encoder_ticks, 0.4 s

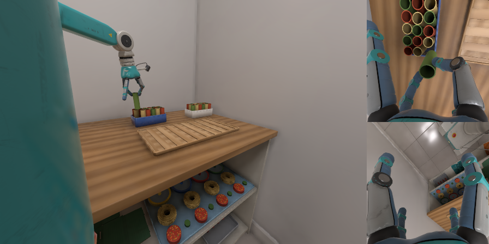R joints 147 53 -124 89 143 -82 -47, 450 -179 347, 0 0 -100, 0 100 0, 126, tips 0 -73 123, 72 0 123, 0 72 123, -72 0 123. L joints 88 119 -95 91 -79 70 -57, 347 696 175, 19 16 -97, 68 -74 1, 24, tips 0 18 123, 91 0 113, 0 -19 123, -95 0 110. Torso joints 335. Base. Head 50 17. Camera 138 72 220, 61 74 -30, 77 -64 0
3722,2649,643,3062,3676,1115,1512,126,0,-73,123,72,0,123,0,72,123,-72,0,123,3051,3396,968,3084,1148,2843,1394,24,0,18,123,91,0,113,0,-19,123,-95,0,110,335,0,0,2048,2622,2244

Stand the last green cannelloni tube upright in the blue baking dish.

3722,2648,643,3062,3676,1115,1512,126,0,-73,123,72,0,123,0,72,123,-72,0,123,3046,3389,965,3054,1159,2838,1345,21,0,17,122,94,0,109,0,-17,122,-95,0,110,335,0,0,2048,2620,2243
